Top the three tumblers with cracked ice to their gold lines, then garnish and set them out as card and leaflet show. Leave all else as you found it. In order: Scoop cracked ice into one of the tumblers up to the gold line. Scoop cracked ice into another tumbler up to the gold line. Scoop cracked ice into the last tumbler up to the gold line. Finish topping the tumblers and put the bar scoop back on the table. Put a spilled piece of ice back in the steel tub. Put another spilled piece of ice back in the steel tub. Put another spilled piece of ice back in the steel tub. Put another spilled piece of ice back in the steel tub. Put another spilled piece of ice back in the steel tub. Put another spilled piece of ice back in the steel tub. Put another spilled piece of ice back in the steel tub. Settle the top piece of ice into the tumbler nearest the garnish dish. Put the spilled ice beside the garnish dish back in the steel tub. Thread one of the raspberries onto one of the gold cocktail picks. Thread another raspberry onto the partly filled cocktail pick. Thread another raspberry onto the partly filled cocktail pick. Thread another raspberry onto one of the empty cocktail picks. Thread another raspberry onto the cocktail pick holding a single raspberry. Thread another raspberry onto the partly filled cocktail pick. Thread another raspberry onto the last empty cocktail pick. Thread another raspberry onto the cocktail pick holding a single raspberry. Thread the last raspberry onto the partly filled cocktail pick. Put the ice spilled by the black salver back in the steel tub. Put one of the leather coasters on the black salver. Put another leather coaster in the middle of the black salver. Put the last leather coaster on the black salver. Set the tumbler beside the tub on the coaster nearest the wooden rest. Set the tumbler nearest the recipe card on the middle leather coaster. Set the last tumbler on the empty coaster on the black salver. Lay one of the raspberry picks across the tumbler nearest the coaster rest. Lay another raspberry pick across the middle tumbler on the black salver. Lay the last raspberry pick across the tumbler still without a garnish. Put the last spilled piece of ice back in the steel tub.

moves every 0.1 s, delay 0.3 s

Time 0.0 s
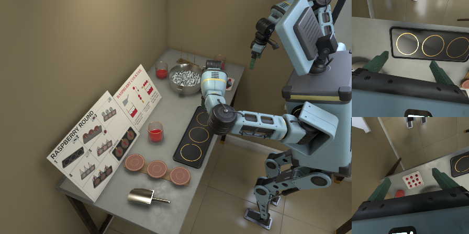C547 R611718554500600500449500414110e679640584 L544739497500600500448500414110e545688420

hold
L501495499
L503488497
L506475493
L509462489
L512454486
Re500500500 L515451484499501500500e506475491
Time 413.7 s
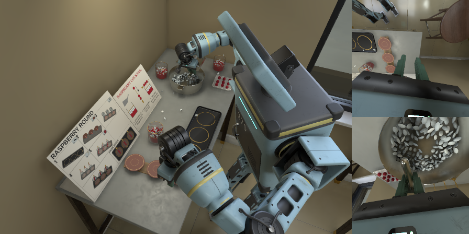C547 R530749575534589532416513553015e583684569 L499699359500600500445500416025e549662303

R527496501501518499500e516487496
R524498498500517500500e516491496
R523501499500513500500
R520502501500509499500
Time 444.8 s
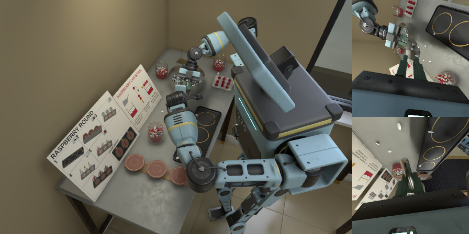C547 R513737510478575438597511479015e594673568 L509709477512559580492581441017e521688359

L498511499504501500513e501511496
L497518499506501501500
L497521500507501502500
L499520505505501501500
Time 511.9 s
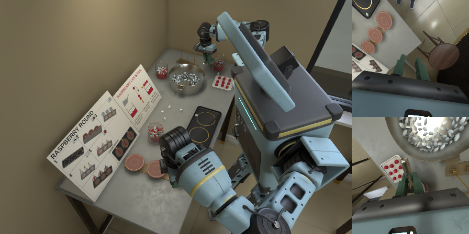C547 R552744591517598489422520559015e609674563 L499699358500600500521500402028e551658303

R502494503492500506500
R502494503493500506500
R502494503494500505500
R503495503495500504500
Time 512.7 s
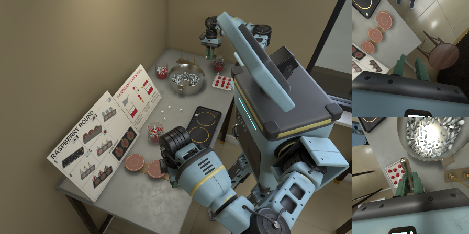C547 R554738594500595467419519555015e613680562 L499699358500600500521500402028e551658303

R502496502496500503500
R502496503496500503500
R502496503496500504500
R502496502496500504500e499499501
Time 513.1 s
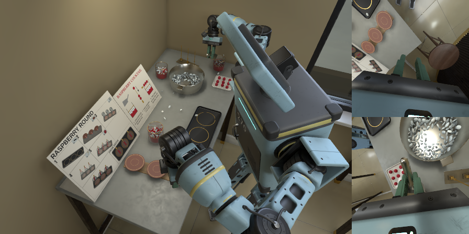C547 R555737595494592461418518554015e613681562 L499699358500600500521500402028e551658303

R502496503496500503500e497496502
R502495503495500503500e495495502
R503495504495500504500e496496501
R504495504495500504500e496497501
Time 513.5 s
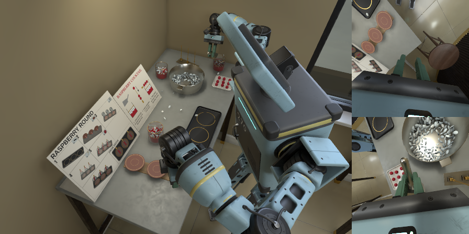C547 R556735596489589455417517553015e612681562 L499699358500600500521500402028e551658303

R503495504495500504500e495497502 L500499500500499500500
R503496504495500504500e494498502
R503496504496500504500e495498502
R503496504496500504500e494498503 L500500500
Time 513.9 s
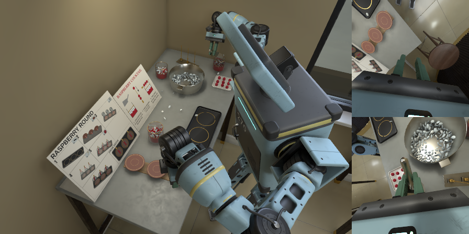C547 R557733598484584448416516551015e610680563 L499699358500600500521500402028e551658303

R502496503497500503500e495497502
R502497502498500501500e496496502
R501498501e497497501
R500498501e499498500
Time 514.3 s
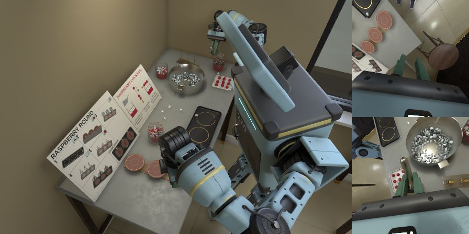C547 R559731599479579442415514550015e608679564 L499699358500600500522500402028e551658303

R499499499502500499500
R498499496505500497500
R495500493509500492500
R493501491512500489500
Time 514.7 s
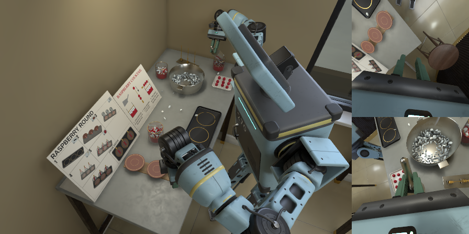C547 R559730600479578441415515550015e606678565 L499699358500600500522500402028e551658303

R493503490514500489500
R493505491514501489500
R494508492514501488500
R494511492514500488500
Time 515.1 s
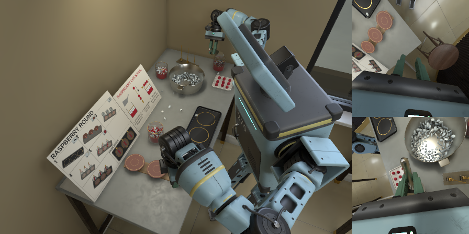C547 R557731597490588454416517552015e610672563 L499699358500600500522500402028e551658303

R495512491514500488500
R497512490515500488500
R505512484515500488500e499486497
R514512478514500488500e504485494
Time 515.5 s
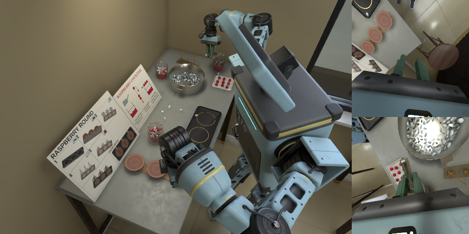C547 R554735593506597475420520557015e610664561 L499699359500600500522500402028e551658303

R522511474514500488500e505483492
R524511472513500489500
R519508477510500491500
R513505484507500494500
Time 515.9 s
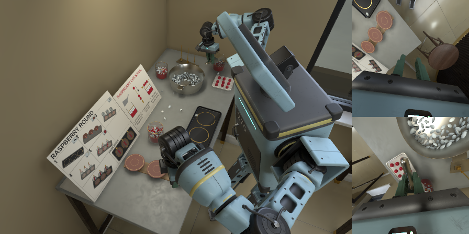C547 R557740585524597497424521561015e609658560 L499699359500600500522500402028e551658303

R507503493504500497500
hold
hold
hold
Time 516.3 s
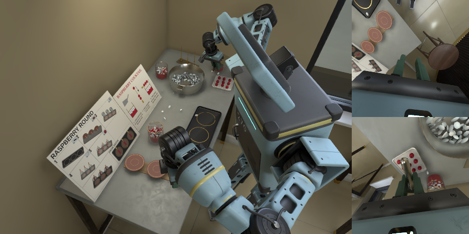C547 R564743576534593511426520564015e609651558 L499699358500600500522500402028e551658303

L502500493
L505501484
L510501472
L514501462
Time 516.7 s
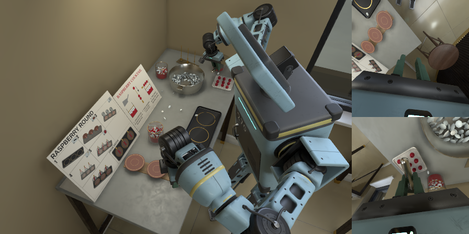C547 R565743576535593511426520564015e609651558 L499699359500600500522500402028e551658303

L516501457e531506477
L516502455e532506479
L515501456e532508481
L514501460e528508485
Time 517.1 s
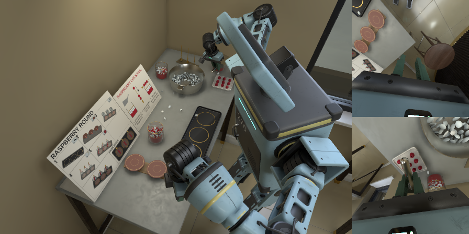C547 R565743576535593511426520564015e609651558 L504699345500600500522500402028e559660296

L511501470
L507501480
L503500491
hold
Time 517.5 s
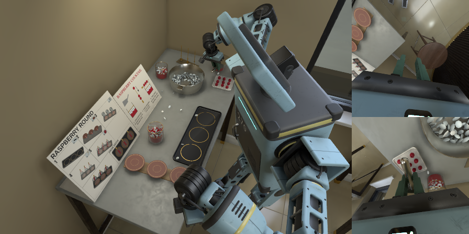C547 R565743576534593511426520564015e609651558 L511700326500600501522501402028e573664287

L500500500
hold
R499500499
R493501496500499499500
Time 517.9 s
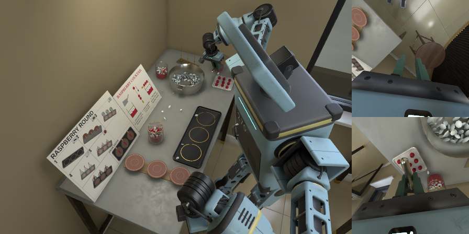C547 R565743576535593511426520564015e609651558 L512700323500600500522500402028e577665286

R485502492500496500500
R472504485500492500500
R462506478500490500500e473514514
R457506473499488500500e468519516
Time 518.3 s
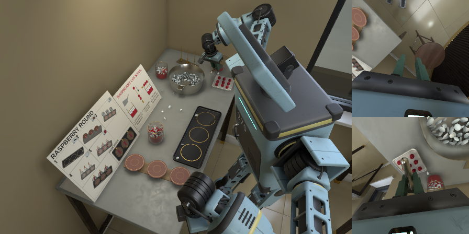C547 R562744575535593512425520563015e608652558 L512700323500600500522500402028e577665286

R456505470499487501500e464519514
R458505467499487501500e462520512
R460505464499487500500
R462503461499487501500
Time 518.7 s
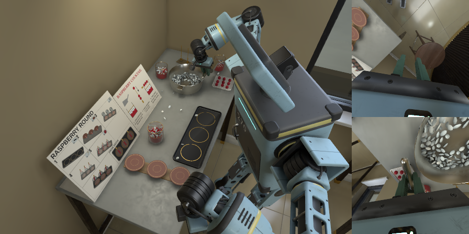C547 R546746565532593516416520550015e597657564 L512700323500600500522500402028e577665286

R464502459499486501500
R467501458499486500500
R469501456499486500500
R471500454499486500500
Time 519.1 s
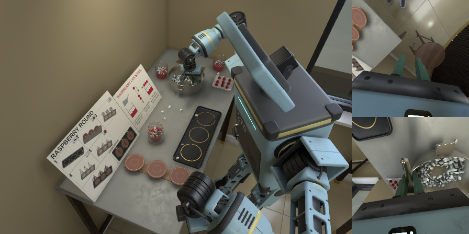C547 R528748548527594521407520531015e579666568 L512700323500600500522500402028e577665286

R473499453500486500500
R475499452500486500500
R477499451499486500500
R479498450499485500500e453525475
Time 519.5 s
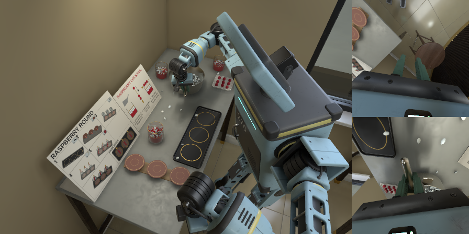C547 R515749528523594524403521510015e559679567 L512700323500600500522500402028e577665286

R481498449499485501500
R483497448499485501500e455516466
R485498448499485500500e456506464
R485498448499485500500e457495461
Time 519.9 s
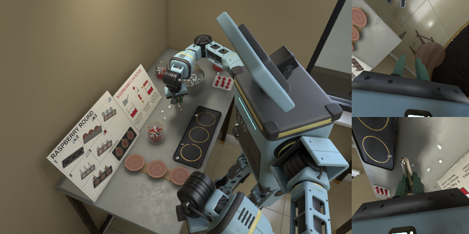C547 R505748506517595528403520488015e538693558 L512700323500600500522500402028e577665286

R486498448499485499500e460488459
R488497447499485499500e462482456
R489498447499485500500e466478454
R490499447498485500500e471475453
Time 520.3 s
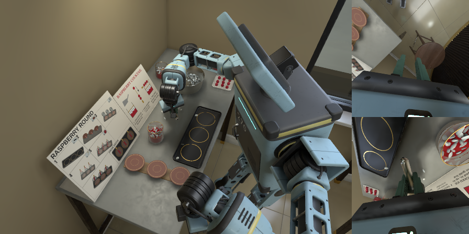C547 R498748482510595529408520466015e518696542 L512700323500600500522500402028e577665286

R490498447498484500500e476478450
R491499446499484500500e481490449
R492500446499484499500e485499448
R492501446499484499500e489501449
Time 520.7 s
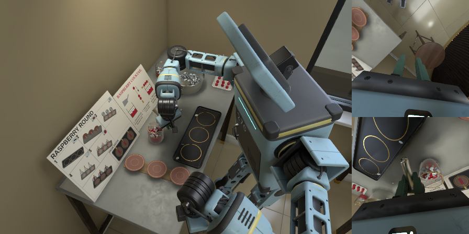C547 R493747458504596529419520445015e503687521 L512700323500600500522500402028e577665286

R492502446499484500500
R492503445499484500500
R492505445499484499500
R492508446498483499500
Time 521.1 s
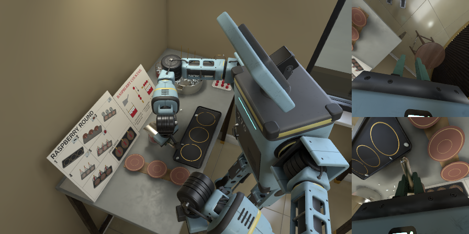C547 R490748437500596529433521429015e496684497 L512700323500600500522500402028e577665286

R491510447498483499500
R489513448499483499500
R487516449499483499500
R486521454499483500500
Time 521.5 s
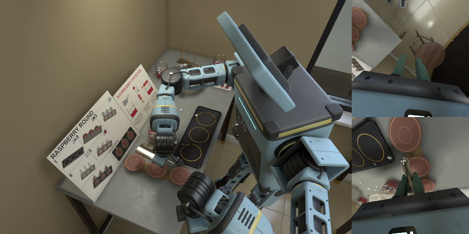C547 R487750410494596526457521412015e496686474 L512700323500600500522500402028e577665286

R485523460499484500500
R488519472499488500500
R491513484499493500500
R494507493499496500500
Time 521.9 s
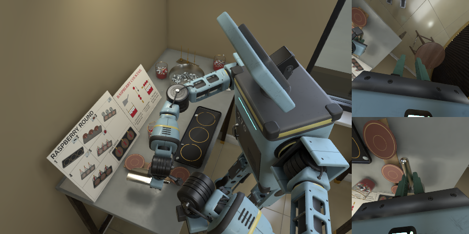C547 R481759388489597523481521404015e503690452 L512700323500600500522500402028e577665286

hold
hold
hold
R500508500
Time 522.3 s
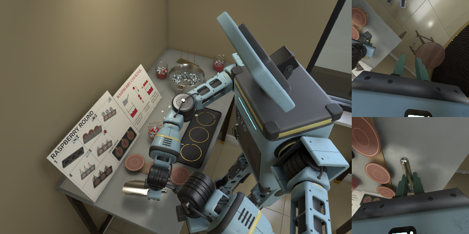C547 R478763382487597521491520402015e509694442 L512700323500600500522500402028e577665286

R500516500
R500521500
R499522500
R500518500
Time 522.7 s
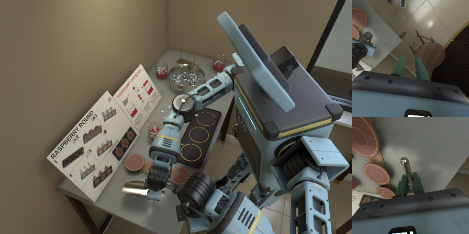C547 R478765382487597521491520402015e509694442 L512700323500600500522500402028e577665286

R500510500
R500504500
hold
hold
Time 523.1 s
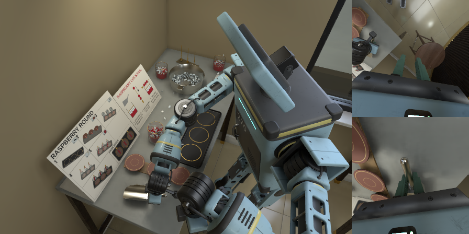C547 R478774382487597521491520402015e511699440 L512700323500600500522500402028e577665286

hold
R500500500
R500501500
R500502500
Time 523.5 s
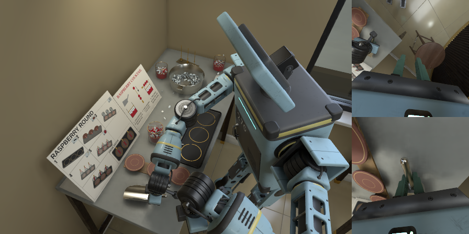C547 R478775382487597521491520402015e512700439 L512700323500600500522500402028e577665286

R500503500
hold
R500502500
R500502500
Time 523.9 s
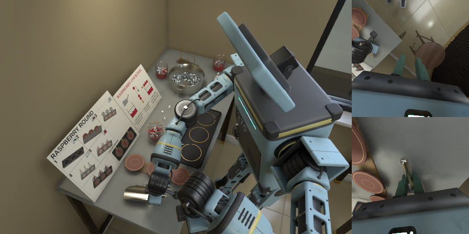C547 R478776382487597521491520402015e512700439 L512700323500600500522500402028e577665286

R500502500
R500500500
hold
hold
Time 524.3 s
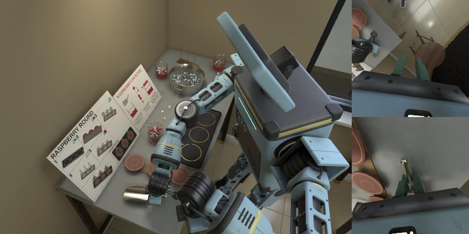C547 R478776382487597521491520402015e512701439 L512700323500600500522500402028e577665286

hold
hold
hold
R500500500500500500509
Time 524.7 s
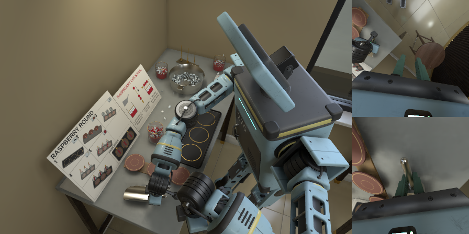C547 R478776382487597521491520402015e512701439 L512700323500600500522500402028e577665286

R500499500
R500499500500500500514
hold
hold
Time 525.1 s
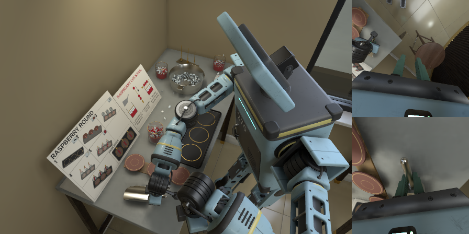C547 R478776382487597521491520402015e512701439 L512700323500600500522500402028e577665286

hold
R500500500500500500507
hold
R500500499
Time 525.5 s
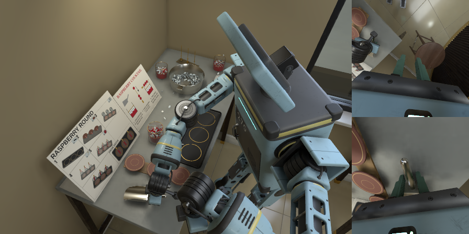C547 R478776382487597521491520402029e512701439 L512700323500600500522500402028e577665286

hold
hold
hold
hold
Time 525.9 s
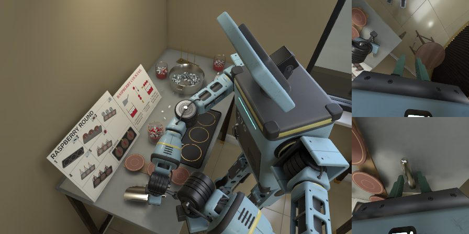C547 R478776382487597521491520402036e512701439 L512700323500600500522500402028e577665286

hold
R500494500
R500488500500500500497
R500479502
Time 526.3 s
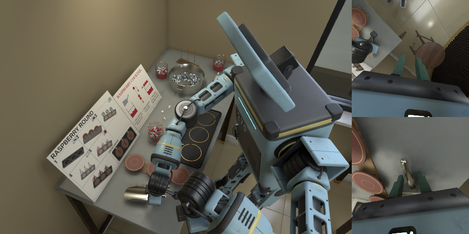C547 R478776382487597521491520402036e512701439 L512700323500600500522500402028e577665286

R503474506499499499497
R508476515497498498500
R514482524496497497500
R520488533495495496500
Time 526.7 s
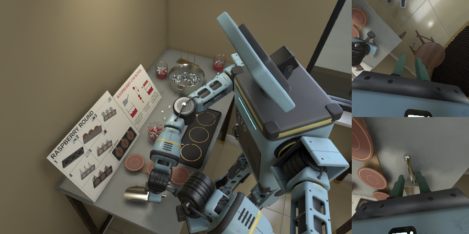C547 R478771382487597521491520402033e510698441 L512700323500600500522500402028e577665286

R524493539495495496496
R526497543495495495500
R527498545496495495500
R525499548496496495500
